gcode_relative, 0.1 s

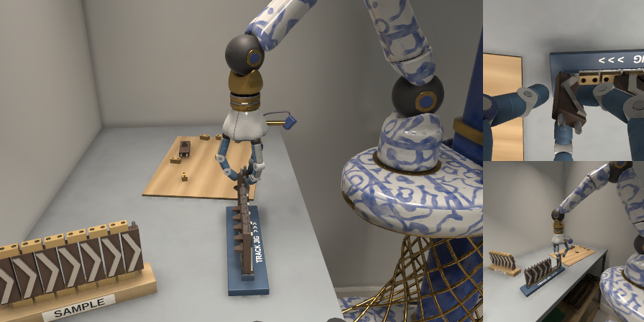R 480 50 953, 0 1 -100, 68 73 0, 29, tips 0 -24 146, 19 11 145, -20 11 146. Base. Camera 678 843 1375, -21 -88 -43, -97 24 -1

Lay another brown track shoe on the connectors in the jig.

G91 G1 X0.0 Y0.0 Z0.0 A0.0 B0.0 C0.0 S14.3
M100 (thumb) 0.0 5.7 -0.1
M100 (index) -3.5 -2.3 -0.1
M100 (middle) 3.6 -1.3 -0.2
